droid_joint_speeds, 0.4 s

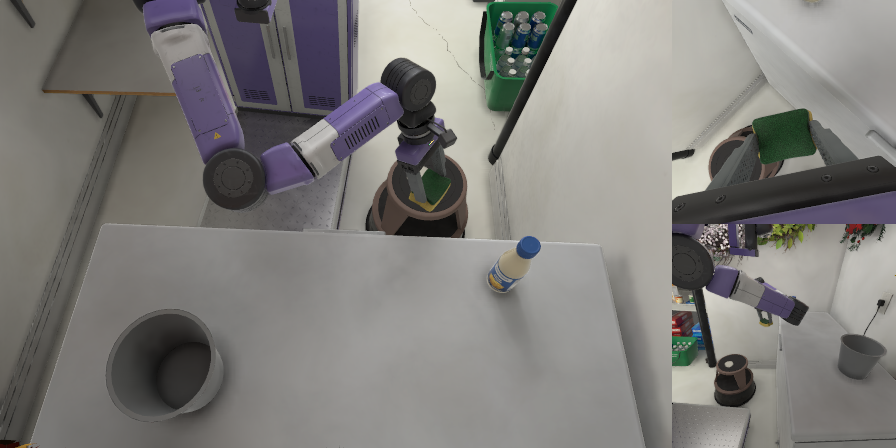R joints -24 65 -89 113 -132 94 69, 443 518 820, 16 30 -94, 89 -46 0, 71. Torso joints 361. Camera 983 429 1666, -44 -10 -89, -16 99 -4

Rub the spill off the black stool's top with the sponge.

[-0.17, -0.17, -0.33, -0.06, -0.22, -0.33, -0.26, 0.36, 0.000]
